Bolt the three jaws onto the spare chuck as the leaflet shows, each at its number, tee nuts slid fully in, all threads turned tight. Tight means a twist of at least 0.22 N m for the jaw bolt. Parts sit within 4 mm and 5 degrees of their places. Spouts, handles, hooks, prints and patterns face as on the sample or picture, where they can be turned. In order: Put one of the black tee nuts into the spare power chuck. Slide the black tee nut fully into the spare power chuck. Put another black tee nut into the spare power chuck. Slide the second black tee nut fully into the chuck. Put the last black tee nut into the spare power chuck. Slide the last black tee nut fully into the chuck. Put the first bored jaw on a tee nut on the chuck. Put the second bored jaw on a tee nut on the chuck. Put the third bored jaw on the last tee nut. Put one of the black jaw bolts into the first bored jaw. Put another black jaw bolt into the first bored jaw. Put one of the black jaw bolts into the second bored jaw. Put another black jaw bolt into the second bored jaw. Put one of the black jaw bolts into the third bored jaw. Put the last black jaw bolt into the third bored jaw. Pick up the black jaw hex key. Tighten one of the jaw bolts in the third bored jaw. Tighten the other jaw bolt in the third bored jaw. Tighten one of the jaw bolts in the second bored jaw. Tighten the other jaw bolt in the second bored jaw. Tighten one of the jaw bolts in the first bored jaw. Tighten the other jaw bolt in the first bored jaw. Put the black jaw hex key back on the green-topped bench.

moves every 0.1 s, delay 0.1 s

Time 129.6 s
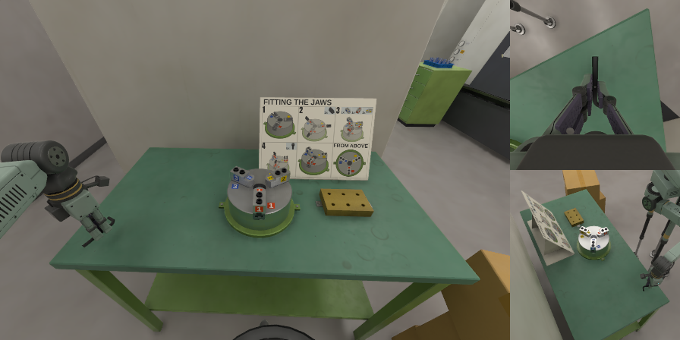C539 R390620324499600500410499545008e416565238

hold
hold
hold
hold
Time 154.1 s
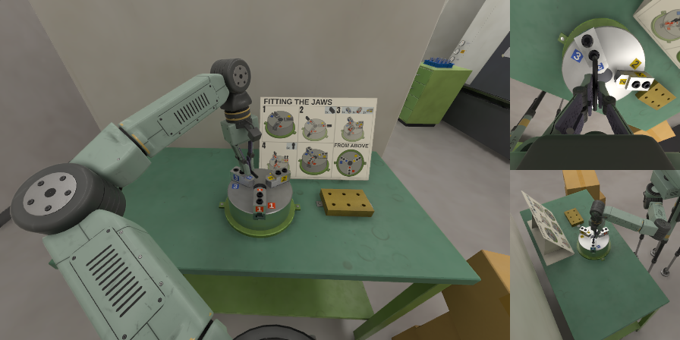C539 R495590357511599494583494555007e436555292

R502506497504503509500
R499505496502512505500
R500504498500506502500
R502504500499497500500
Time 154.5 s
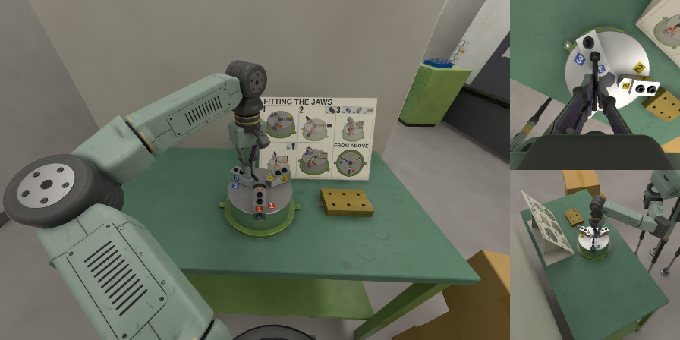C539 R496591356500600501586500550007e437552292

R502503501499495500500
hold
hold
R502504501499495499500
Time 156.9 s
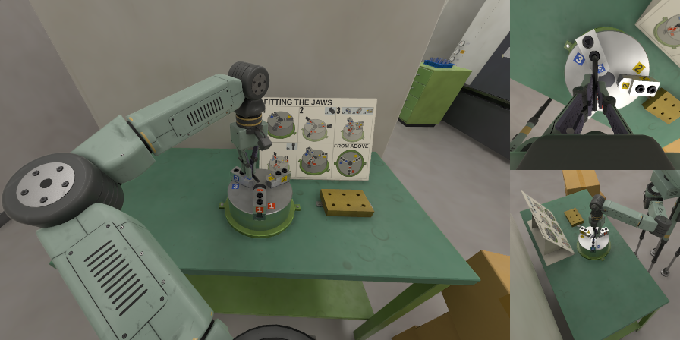C539 R497591356499600501585500553007e437552292

hold
hold
R499500500497500496500
R499495500495500492500
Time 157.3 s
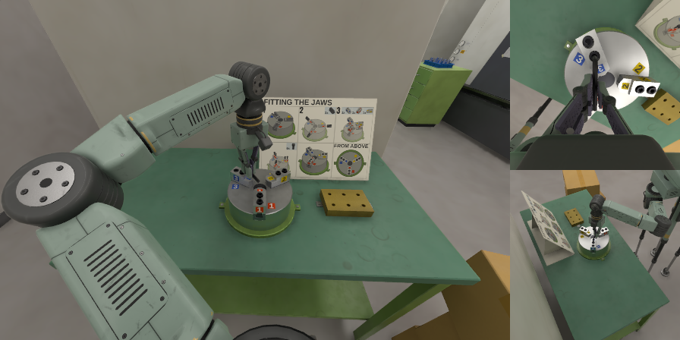C539 R497591356499600501584500554007e437552292

R498493500493500489500
R498495501494500489500
R498499501497500493500
R499502501
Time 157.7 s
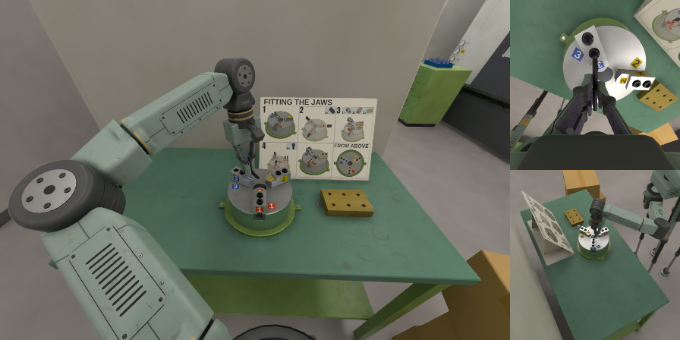C539 R496589356514599492584492554007e435557292

R500502500500500500500
R500503500
R499503501500500502500
R499504501501499504500
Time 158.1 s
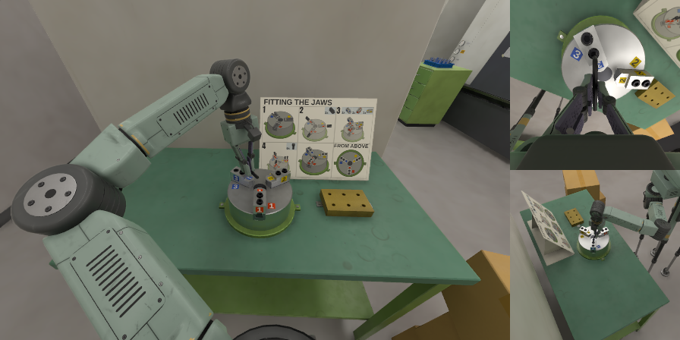C539 R496590357515599492584492554007e435557292

R502505500503496507500
R504506499505495510500
R502506498504503509500
R499505497502512506500
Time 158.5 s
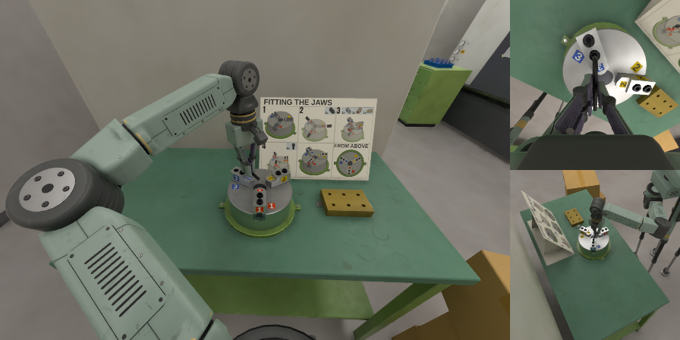C539 R496591357505600498582497557007e437553292

R499504498500507502500
R501504500499496500500
R502503501
R501503500499497500500
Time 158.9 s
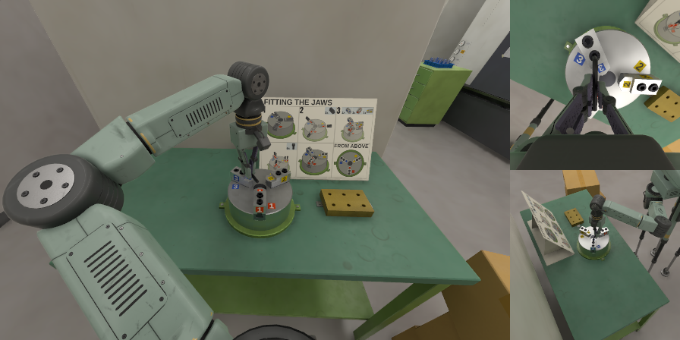C539 R496591356499600501585500552007e437552292

hold
hold
R501504501499496499500
R503504502499491499500
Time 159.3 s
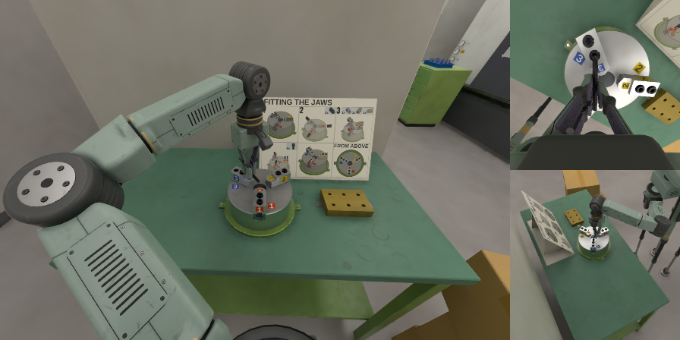C539 R497591356499600501584501554007e437552292

R504504503499488499500
R503504503499488499500
R503504502499490499500
R502504502499494499500
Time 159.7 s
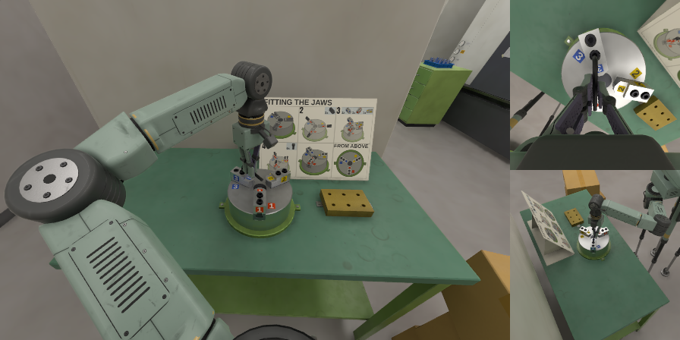C539 R498592357499600501575500566007e438550292

R499504499499504500500
R496504497499513500500
R494504496498520499500
R493504496498522499500
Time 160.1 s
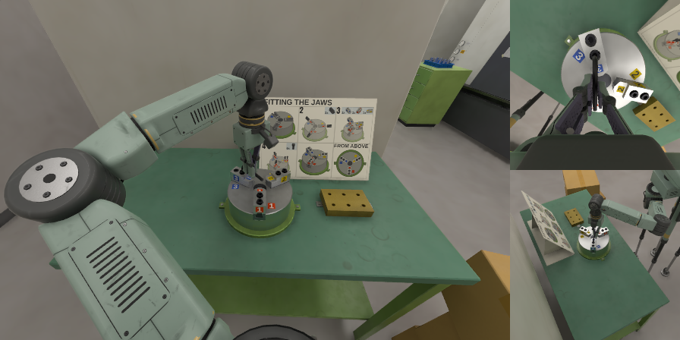C539 R498592357499600501577500563007e438551292

R494504497499519499500
R495504498499514500500
R496504499498511500500
R497504499498507500500
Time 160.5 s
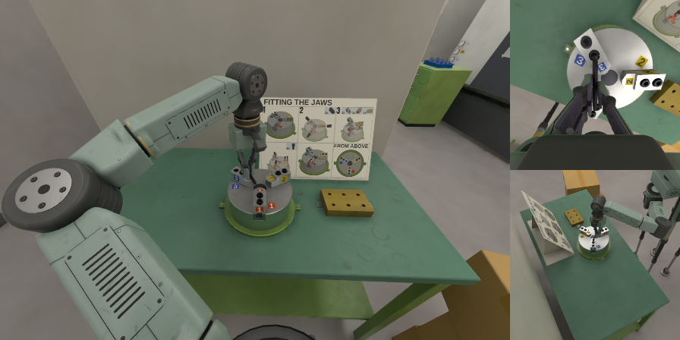C539 R495592355499600501592500539007e436554291

R501504501499496500500e502496500
R504504502499487500500
R505504503499485500500
R504504502499488499500
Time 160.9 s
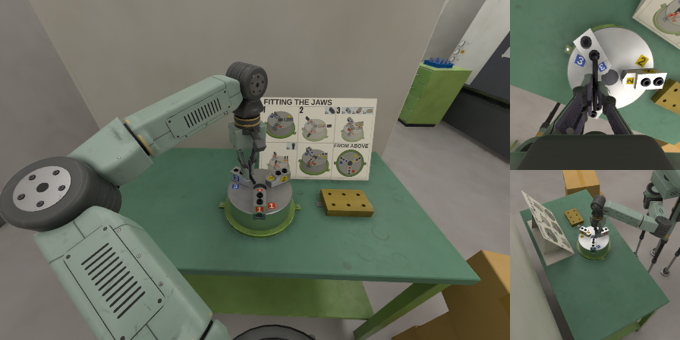C539 R496591356499600501589501546007e437552291

R502504502499493499500
hold
hold
R498500502497499496500
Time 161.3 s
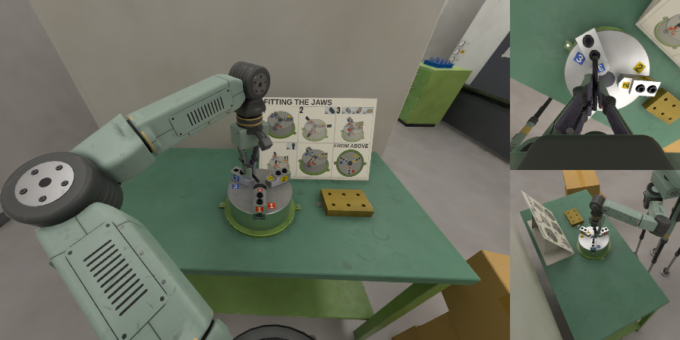C539 R497591356499600501585500553007e437551292

R497495503495500492500
R496494503494500489500
R497494502494500489500
R498498501496500493500
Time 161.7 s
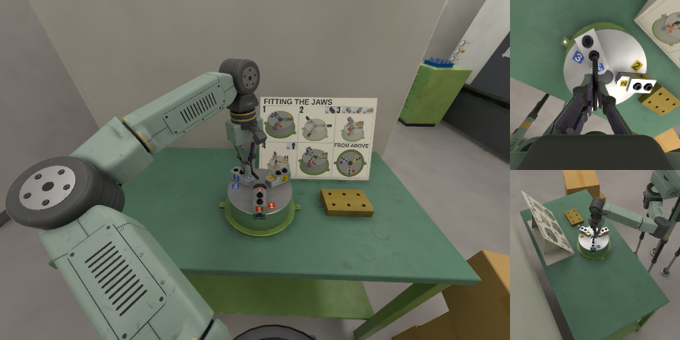C539 R496590357509599495584495554007e436554292

R499502501
R499503500
R499503500
R499503501501500502500
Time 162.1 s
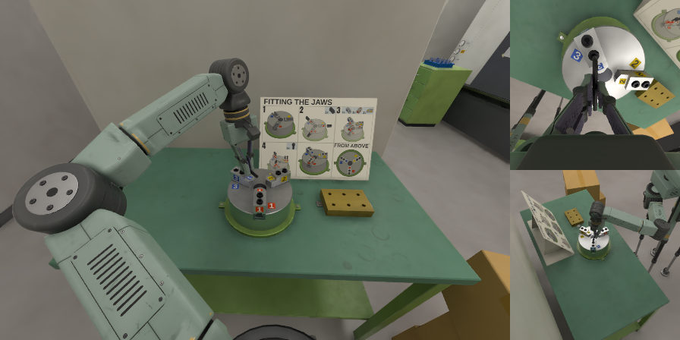C539 R495590357515599492584492554007e435557292

R499504501502499504500
R502505501503496508500
R505506499505495510500
R502505498504503509500
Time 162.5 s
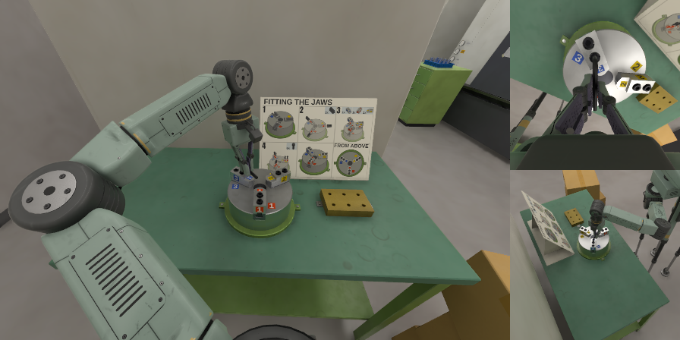C539 R495591357509599495583495556007e436555292

R498502497502512505500
R500501498501506502500
R503500500501496501500
R503500500500494500500
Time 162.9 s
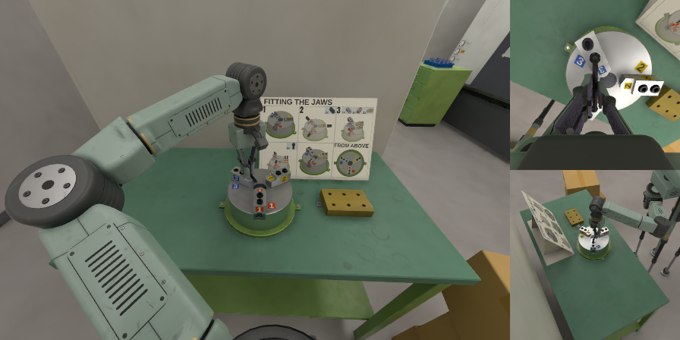C539 R496592356499600500586501551007e437552292

hold
hold
R501501499
R501503499
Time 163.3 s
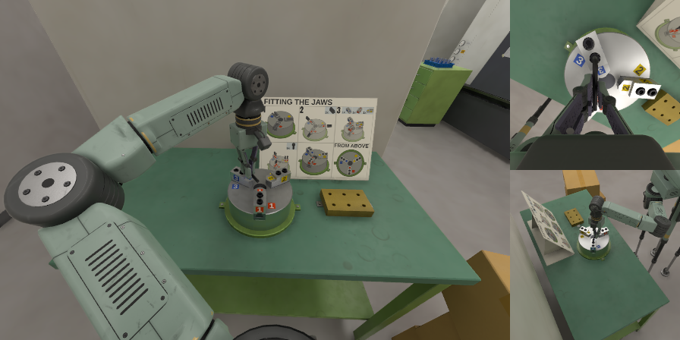C539 R496592357499600500584500554007e437552292

hold
hold
hold
R501501499499500499510
hold
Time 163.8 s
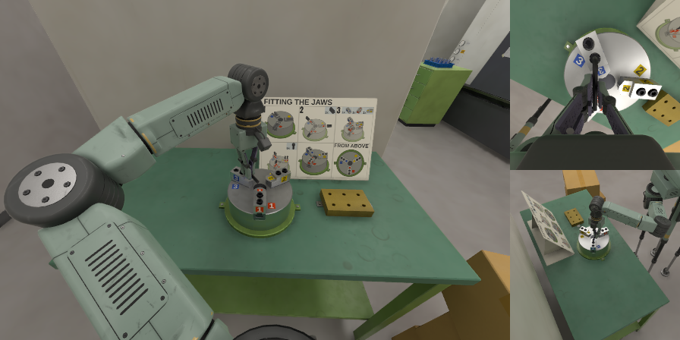C539 R496593357499600500584501554007e437552292

hold
hold
hold
hold
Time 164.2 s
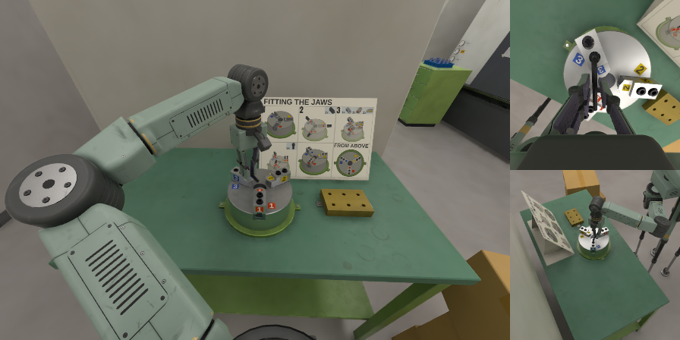C539 R496593356500600500584500554017e437552292

R499496500
R499492500
R501489500
R505489500
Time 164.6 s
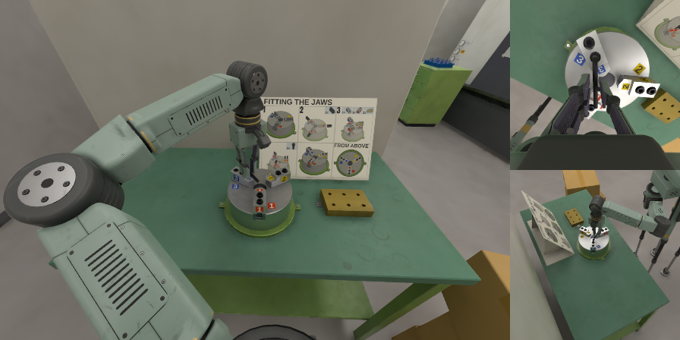C539 R496591356500600500584500554017e437552292

R510491503500498501500
R515495508500496500500
R516500513500495500500
R513503515500493500500
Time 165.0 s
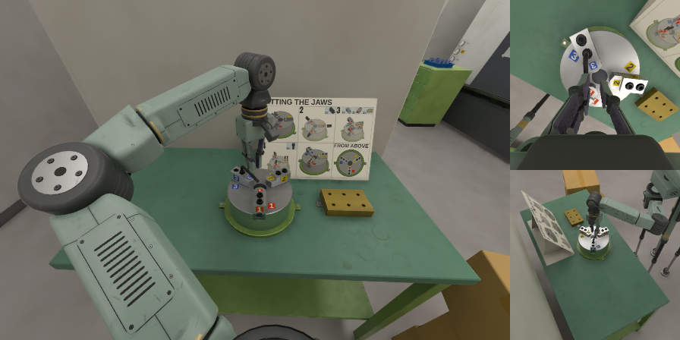C539 R501588359500600499582500557017e441549294

R508508512500492500500
R503513507500492500500
R501514503501492500500
R500512499501492500500
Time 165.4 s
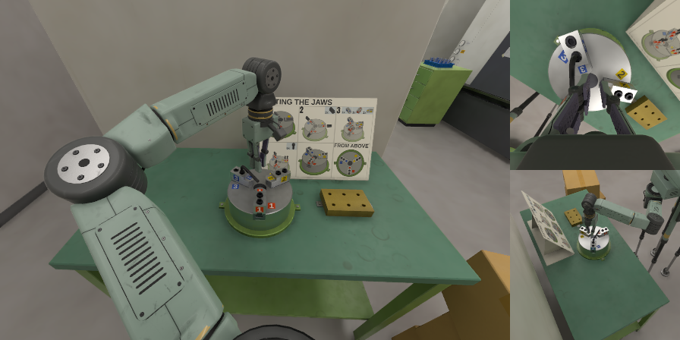C539 R504592363499600499575501566017e444550299

R498507493500492500500
R495503488500492500500
R487501481500492500500
R478500476500492500500
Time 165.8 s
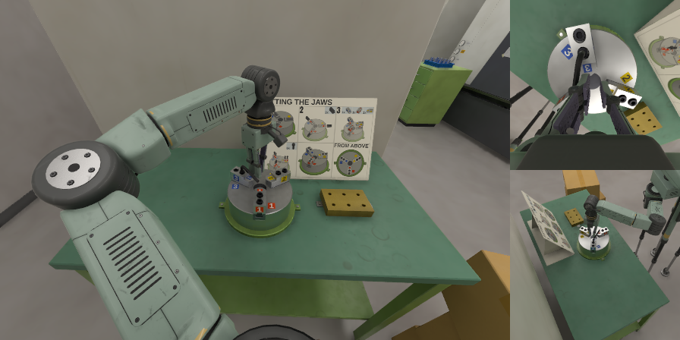C539 R501594358499600500565501576017e440550294

R466499480500492500500e478498469
R456500489500492500500e479500469
R453500507499492500500
R460500523499493500500
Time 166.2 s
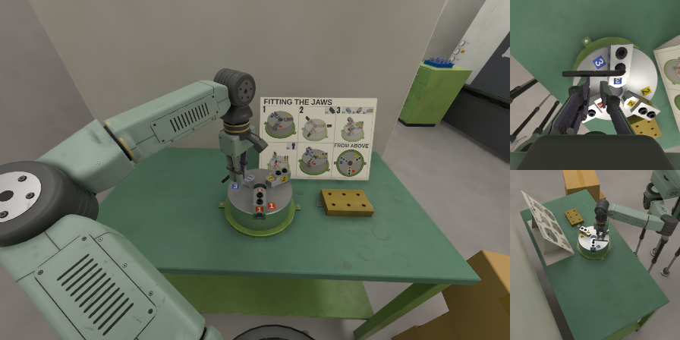C539 R485594354500600500556500583017e432550283

R472500537500492500500
R488501544500492500500
R507500547500492501500
R524501542500492501500
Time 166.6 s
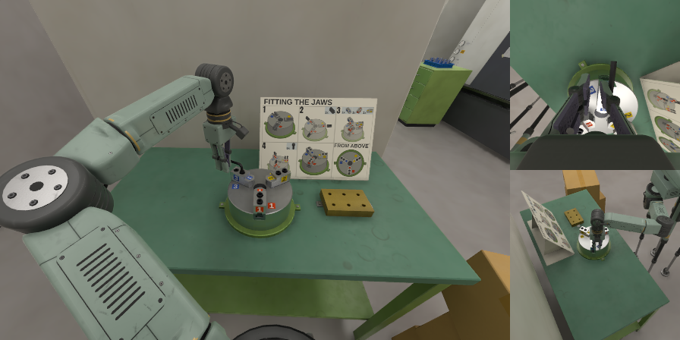C539 R478594372500600499545501589017e439552293

R539500528501492501500
R547500513501492500500
R547499494501492500500
R541500477501492500500
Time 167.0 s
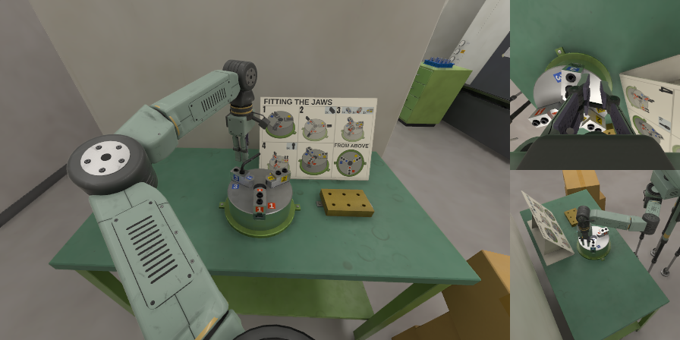C539 R496594377500600499534501594017e449550303

R527499463501493500500
R512499455500493500500
R493500453500492500500
R477500459500492499500
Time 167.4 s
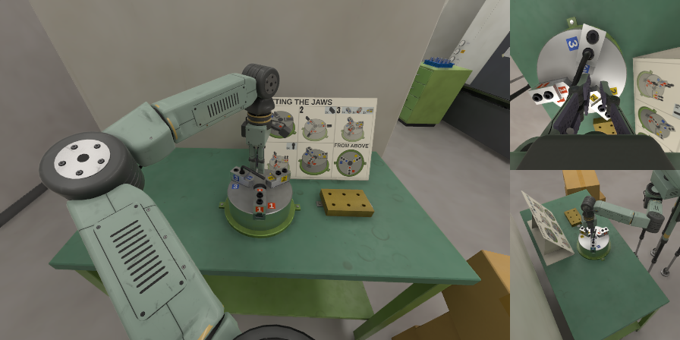C539 R503594362499600500525500597017e445547298

R462500472499492499500
R455500488499492499500
R453500507499492500500e488502483
R459500523499492500500e499501499
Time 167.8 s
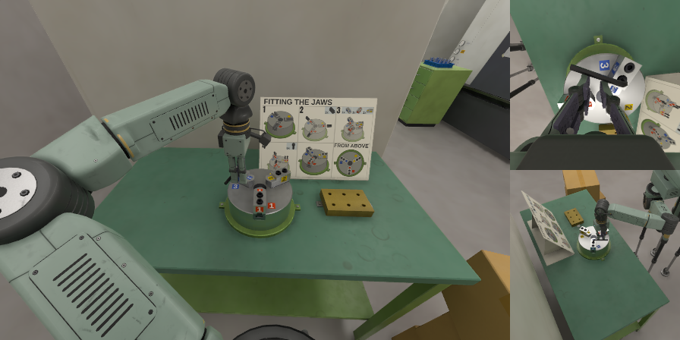C539 R484594354500600500512500599017e433548282

R472500538499492500500
R489501545500492500500
R508501546500492501500
R524500541500492501500
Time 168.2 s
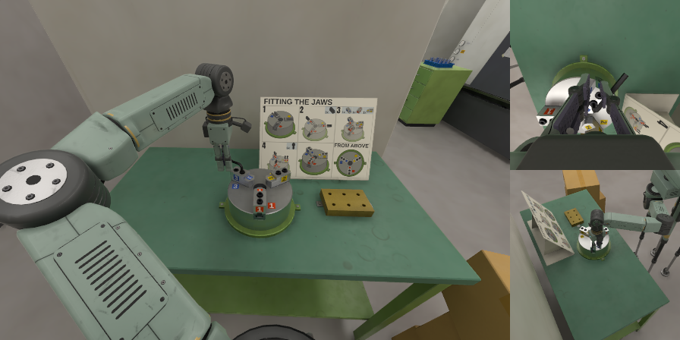C539 R477594369501600499501501600017e436548288

R539500527501493501500
R547500512502492501500
R546499492501492500500
R540499476501492500500
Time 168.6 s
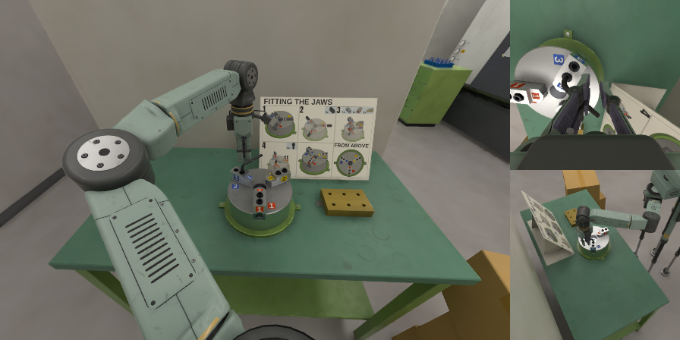C539 R494594378500600499489501599017e448548301

R527500463501492500500e489497488
R511500455500492500500e479504482
R492500455499492499500e472504473
R476500460499492499500e470501465
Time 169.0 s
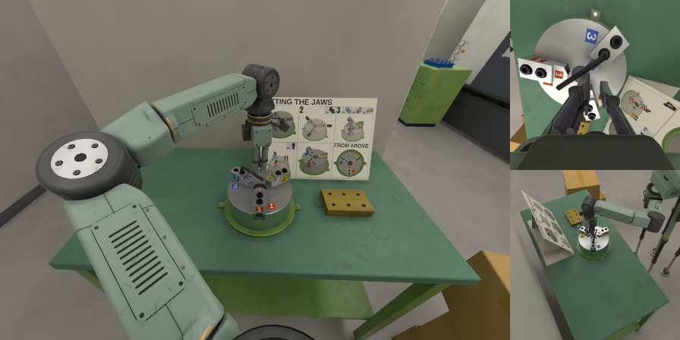C539 R503594362499600500477500597017e445547297

R462499473499492499500
R454500489499493500500
R454500508499493500500
R460500524499492500500
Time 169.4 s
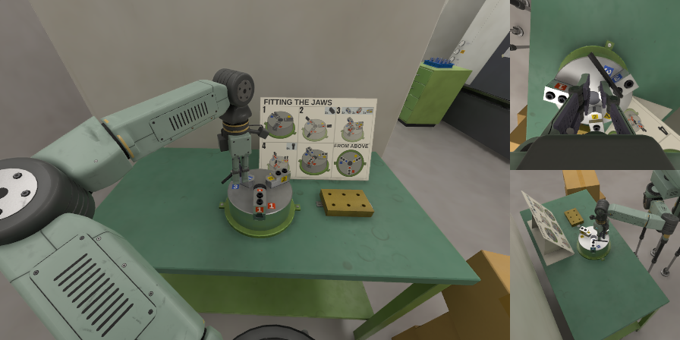C539 R484594354500600500465500594017e432548282

R472500538499492500500
R489501545500492501500
R509501546500492501500
R525500541501492501500
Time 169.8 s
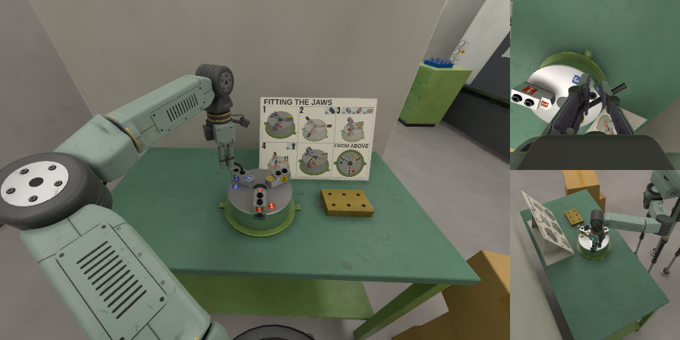C539 R479594372501600498454502589017e439550293

R539500527501492501500
R547499512501492500500
R546499492501492500500
R541499475501492500500
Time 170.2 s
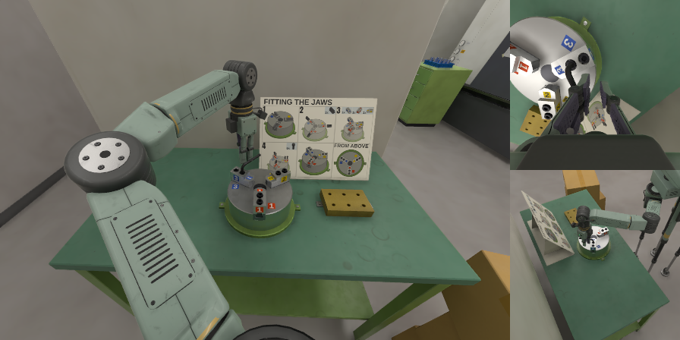C539 R494594378501600499445501583017e448549302

R526499462501492500500
R511500454500492500500e480498478
R491500455500492500500e471508473
R475500461500493499500e469509468
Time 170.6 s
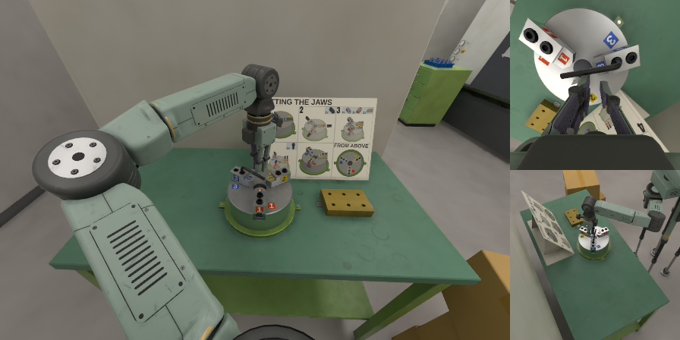C539 R503594362500600500435500576017e445546297

R461500473499492499500
R454500489499492500500
R454500509499492500500
R460500525499492500500
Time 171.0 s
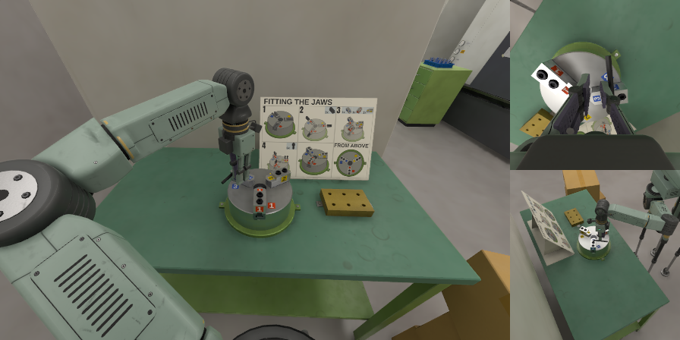C539 R486594353500600500427500568017e433549283

R473500539499492500500
R489501546500492500500
R508501544500492501500
R521500539500492501500
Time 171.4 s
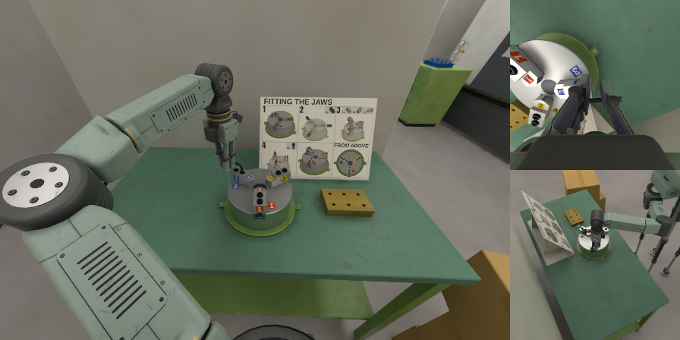C539 R478594372501600499418502558017e439551293

R527499527501492501500
R526499515501493501500
R520500507501494500500
R513500503501495500500
